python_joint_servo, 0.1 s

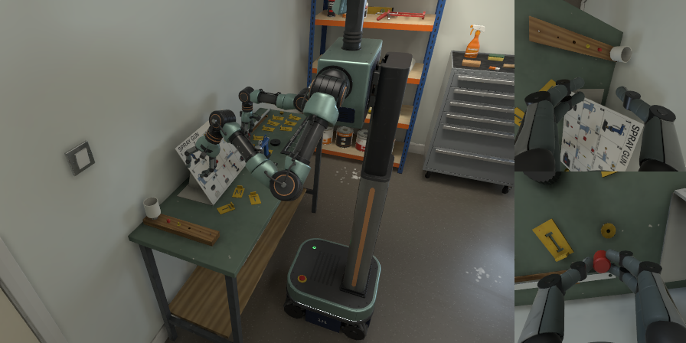R joints 35 2 57 2 -91 -85, 602 -252 64, 2 1 -100, 11 99 1, 17, tips 0 -17 145, 12 16 146, -12 17 146. L joints 7 40 123 27 -97 -152, 511 391 263, 48 17 -86, 85 15 50, 45, tips 0 32 145, 12 -31 146, -12 -31 146. Torso joints 792. Base. Camera -146 1271 979, 34 -75 -57, -92 -40 -3
right.servo_j([0.612, 0.034, 1.000, 0.039, -1.595, -1.483])
right.gripper.move(0.017)
right.move_thumb(0.000, -0.017, 0.145)
right.move_index(0.012, 0.016, 0.146)
right.move_middle(-0.012, 0.017, 0.146)
left.servo_j([0.125, 0.697, 2.139, 0.478, -1.697, -2.655])
left.gripper.move(0.045)
left.move_thumb(0.000, 0.032, 0.145)
left.move_index(0.012, -0.031, 0.146)
left.move_middle(-0.012, -0.031, 0.146)
torso.move(0.792)
base.move(0.000, 0.000, 0.000)

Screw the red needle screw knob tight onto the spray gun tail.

right.servo_j([0.457, 0.054, 1.258, 0.142, -1.621, -1.595])
right.gripper.move(0.002)
right.move_thumb(0.000, -0.007, 0.141)
right.move_index(0.012, 0.009, 0.144)
right.move_middle(-0.012, 0.009, 0.144)
left.servo_j([0.125, 0.697, 2.141, 0.479, -1.698, -2.654])
left.move_thumb(0.000, 0.031, 0.145)
left.move_middle(-0.012, -0.030, 0.146)
